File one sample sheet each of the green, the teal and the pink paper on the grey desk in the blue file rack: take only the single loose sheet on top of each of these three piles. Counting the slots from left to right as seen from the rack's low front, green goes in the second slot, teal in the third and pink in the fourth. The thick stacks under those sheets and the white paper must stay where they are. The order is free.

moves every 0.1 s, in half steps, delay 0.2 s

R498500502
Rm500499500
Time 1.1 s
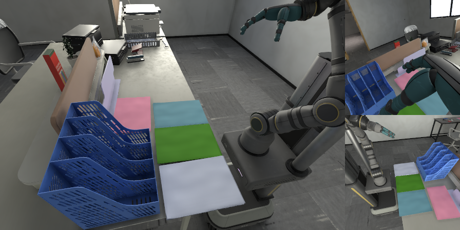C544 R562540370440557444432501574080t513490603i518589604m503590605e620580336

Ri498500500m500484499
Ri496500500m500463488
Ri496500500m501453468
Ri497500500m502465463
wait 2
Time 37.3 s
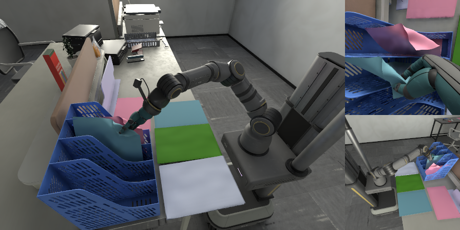C544 R461609337431523431484588545000t513534602i514546603m506537553e563589401

hold
hold
hold
hold
R500498500
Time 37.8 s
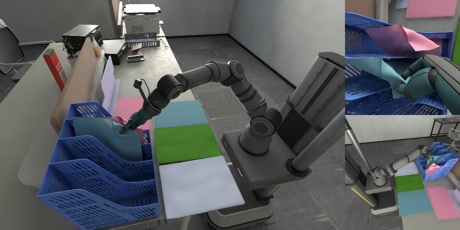C544 R461610338431522431484588544000t513534602i514546603m506537553e563589401

hold
hold
hold
hold
hold
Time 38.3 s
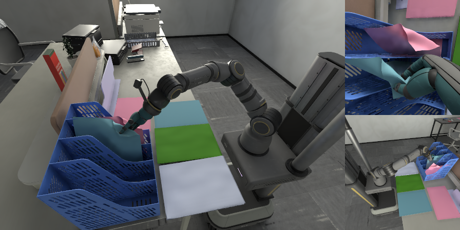C544 R461609337431522431484588544000t513534602i514546603m506537553e563589401

Rt500503499i500497499m500500501
Rt500496501i500503501m500500503
Rt499490502i499509502m500499508
Rt499488502i499510502m500499505
hold
Rm500500502
Ri500501500
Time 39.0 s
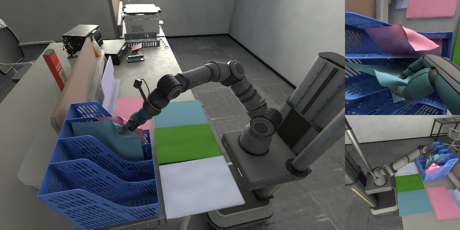C544 R461609337431522431484588544005t513527604i513553605m506536559e563589401

hold
Rm499500502
hold
hold
hold
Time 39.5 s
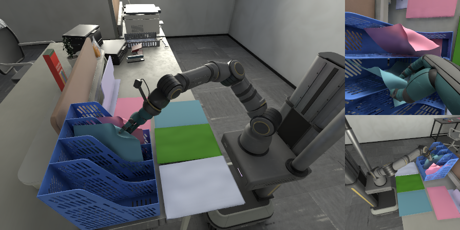C544 R461609337431522431484588544012t512522605i513557606m506536561e563589401

R518492502504502498500
R538484506508506496500t501494500i500506500
R566476510516512494500t501488500i500511500
R584474515524516492500t500484500i499516500
R592484519530520490500t500487500i500513500
R592498519534524488500
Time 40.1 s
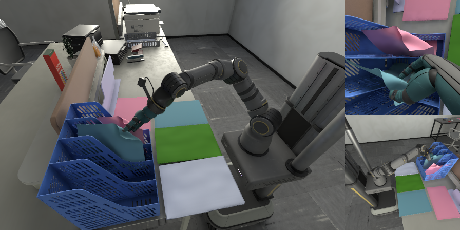C544 R466608338430526434487587548019t513517605i513562606m505536562e567586401

R582516519536526488500
R572528518538528486500
R560540518538528486500
R554548516538528486500
R548554516538528486500
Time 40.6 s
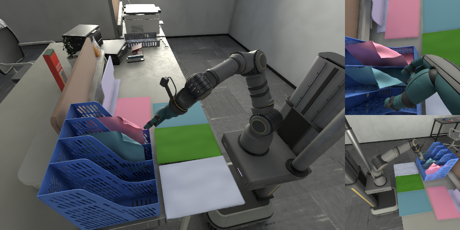C544 R484608343423544454502574567039t513504605i513575606m505536562e579576397

R546556514538528486500
R542558514538528486500
R540562514538528488500
R538566514538528488500
R536572514538526488500
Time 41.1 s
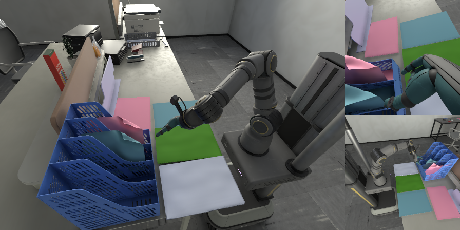C544 R494620347421560484522552582039t513504605i513575606m505536562e581572386

R532576512538526486500
R528584510538526486500
R522590508536528488500
R518594508536526488500
R512590506532524490500
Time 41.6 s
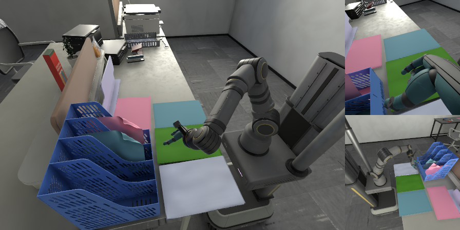C544 R501635351427566515542526587039t513504605i513575606m505536562e570576379

R508582506528520490500
R502568504520516492500
R500552502514512494500e456554486
R500530502508506498500e472538496
R500514502
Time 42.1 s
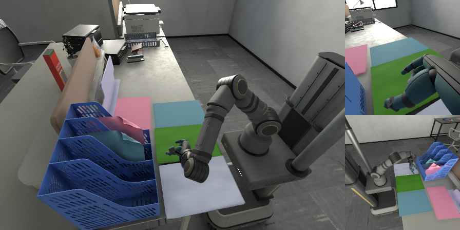C544 R504653353436565542557504582039t513504605i513575606m505536562e555589372

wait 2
R500500500
hold
R494504502
R486514508
R472528514
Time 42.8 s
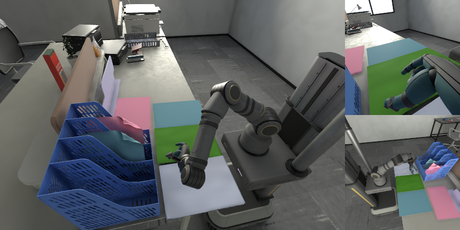C544 R504657353438564546559500580039t513504605i513575606m505536562e551594371

R462542522500502500500
R460552522
R466554518e474544506
R478548512e478540506
R488536508
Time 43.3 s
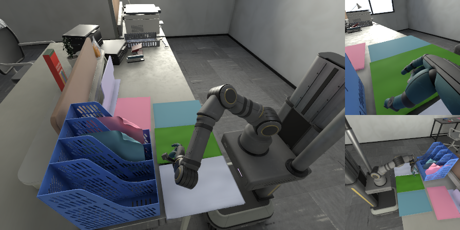C544 R499663356438564546560500580039t513504605i513575606m505536562e548599371

R496522504
hold
hold
Rt499503500i499498500
Rt499507500i499494500m501500498
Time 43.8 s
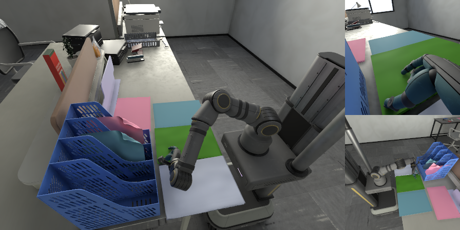C544 R496670357438563546560500580039t513504605i513575606m505536562e545604372

Rt500512500i500490500m501500497
Ri500490500
Rt500506499m500500497
Rt499509499i500490499m500500497
R502502504t499509498i500489498
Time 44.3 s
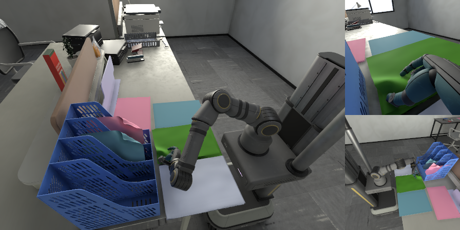C544 R496670357438563546560500580026t514513605i514568606m506536559e545604372

R502502506t499510499i500489498m500500497
R504502508t499509498i500490498
R504502508t499508499m500500498
R506500508t499507499i500493499m500501498
R506500508t499506499i500494499
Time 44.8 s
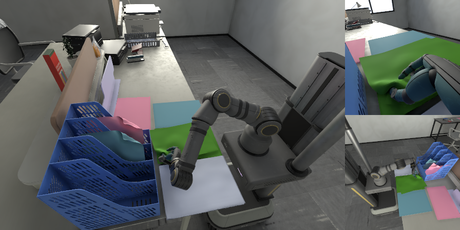C544 R497670358438563546560500580010t514524603i514557604m506536555e546604373

R506500508t499506499i500494499
R506500508i500494499m500501499
R506500508t499505499
R506500508t499505499i500496499
R506500508t499505499
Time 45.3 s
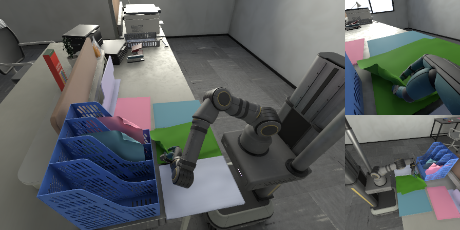C544 R498670359438563546560500580001t514530603i514549603m506538553e546603374

R504500508i500497499
R504502508t499504499
R504502508i500497500
R506500508
R506500508t499504499i500497499
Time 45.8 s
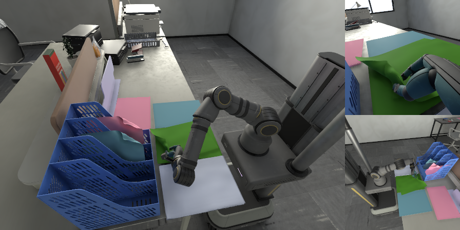C544 R499670361438563546560500580000t514532602i514547603m506538552e546602375

R506500510t499505499i500496499
R506502510
Ri501496499
R504502508t500506499
hold
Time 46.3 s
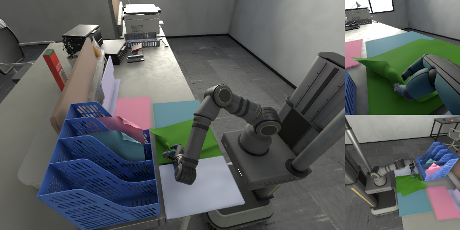C544 R500670362438563546560501580000t514533603i514546603m506538552e547601377

Rt499506498i500495498
Rt499506498
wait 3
R504486500
R510468498500498500500
R518444496498496500500
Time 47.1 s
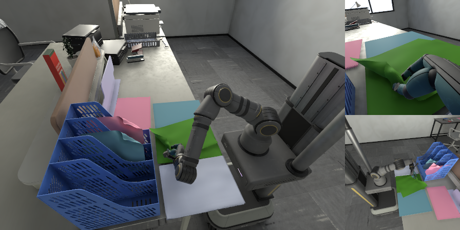C544 R501670363438563546560501580000t515533603i514546603m506538552e547601377

R524422494498496502500
R532400492498494504500
R538384490498494504500
R540374488496492506500e574418509
R540370486496492506500e594410495
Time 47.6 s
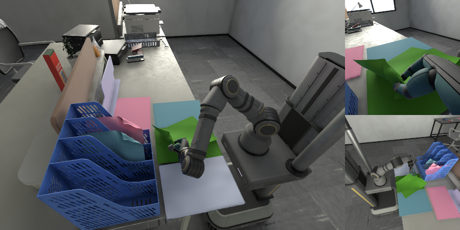C544 R505656361436563543558502582000t514534603i514546603m506538552e552593380

R538370484496492506500e604414487
R538370480496490506500
R534370476494488508500e614434481
R528370474492484510500e630440467
R524370468492482512500e626452467
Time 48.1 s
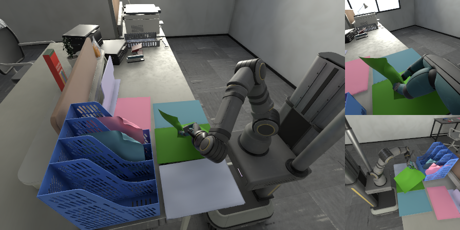C544 R513629358430562537552508585000t514534603i514546603m506538552e571576380

R520372462492478514500e586472493
R514376456490474516500e542490518
R506376452488472518500e514498534
R500378448484470520500e510500528
R494382444484466524500e510500516
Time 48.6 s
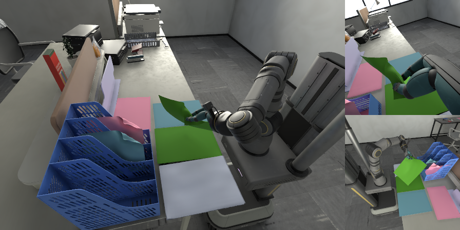C544 R517603350421557521537518591000t514534603i514546603m506538552e591567377

R488392442482464524500e506500510
R482402440482464526500e502502508
R476412438482464526500e496502504
R472420438482462526500
R468430440482464524500
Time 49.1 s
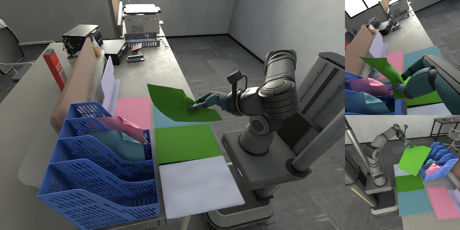C544 R516580337411545494511533594000t514534603i514546603m506538552e593567381

R468440444484466522500
R470452452486470520500
R474462458488474518500
R480472468490480514500
R484480476492484510500
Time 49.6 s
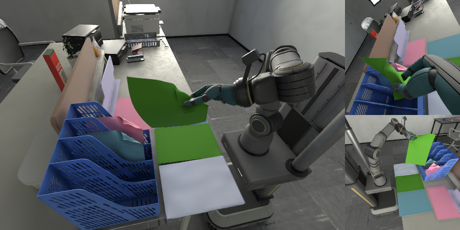C544 R510566324410529468483543589000t514534603i514546603m506538552e593567380

R490488486
hold
hold
hold
hold
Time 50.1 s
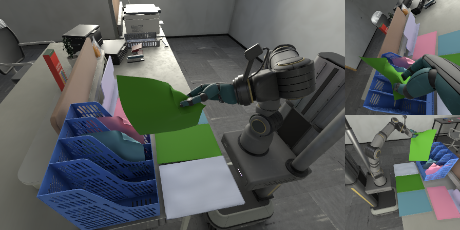C544 R508563319411522460473546585000t514534603i514546603m506538552e592568380

hold
hold
R496500502
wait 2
R498500502
hold
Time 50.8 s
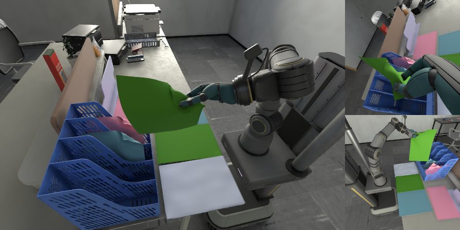C544 R508563319411522459473546585000t514534603i514546603m506538552e592568380

hold
R502500496500498500500
R504500488500496500500
R508500476500494500500
R512500466500492500500
R516500458500490500500
R516500452500486500500
R514500448498484500500e506498480
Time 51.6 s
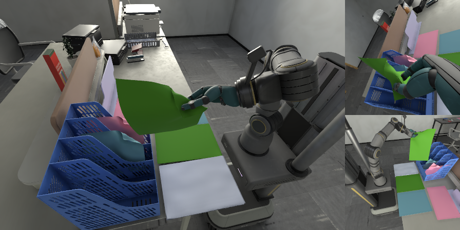C544 R509563316412522457470546584000t514534603i514546603m506538552e593567379

R502502450494484500500e506498478
R466508466486488500500e506498478
R430514488478492498500
R408518507474494498500
R408514519472496498500e553500424
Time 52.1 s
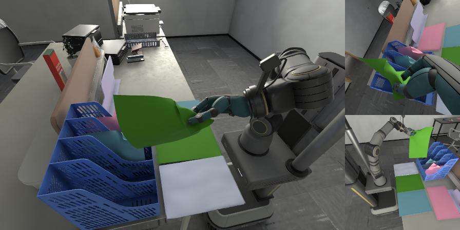C544 R511563306417521448462548579000t514534603i514546603m506538552e595567374

R408510523472498500500e547506410
R400510527470500502500e519512410
R392518527470500500500e474516436
R390530529472500498500e448516462
R396536527474500498500e436512486
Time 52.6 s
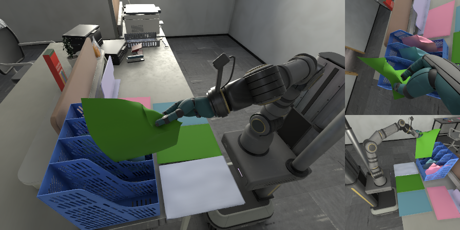C544 R493566307419511443461562568000t514534603i514546603m506538552e602567361

R404548527474500498500e434510504
R412564527476500498500e440508514
R436584522480500500500e456506518
R458600516486500500500e474502518
R482610512e488500516
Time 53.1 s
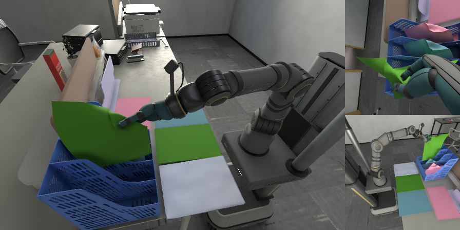C544 R472574312419502442462574555000t514534603i514546603m506538552e590570356

R494612512494500500500e494498512
R498606516494500498500
R498596520492500498500
R498578522492498498500
R498562522492500498500
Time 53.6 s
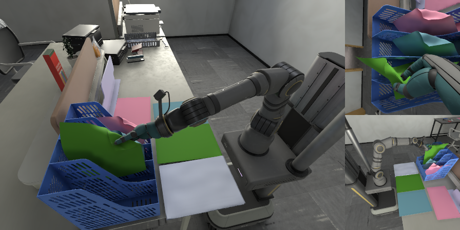C544 R466595315418497442462578550000t514534603i514546603m506538552e587570359

R498542518494500498500
R498528514496500498500
R498516508
hold
hold
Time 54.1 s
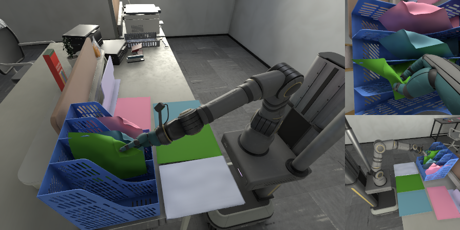C544 R466608319418496442463581546000t514534603i514546603m506538552e586571358

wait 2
Rt499504499i500497499m500499501
Rt499497500i500503500m500499504
Rt499490501i499509502m500499505
Rt499489501i499510502m500499505
Rt499491501
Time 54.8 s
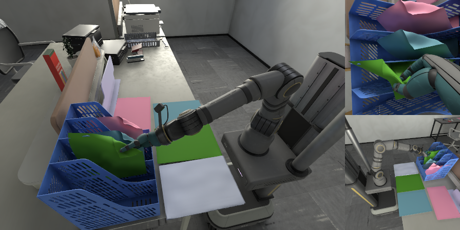C544 R466609319419496442463581545000t514533603i514548604m506537555e586571358

hold
Rm500500502
hold
R508494502500500498500t500495500i500505500
R522488504500500494500t500489500i500511500m500500502
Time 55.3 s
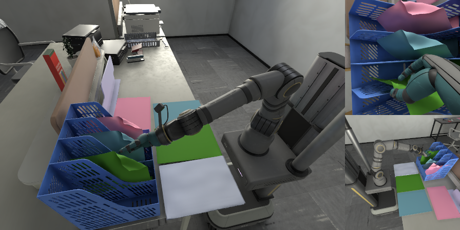C544 R466609319419496442463581545011t513522604i513556605m506536559e586571358

R544476510500500490500t500484500i500515500
R564466512502500484500t500486500i500514500m499500502
R582460515504500480500
R592454517504500476500m500500501
R590456517504500476500t500498500
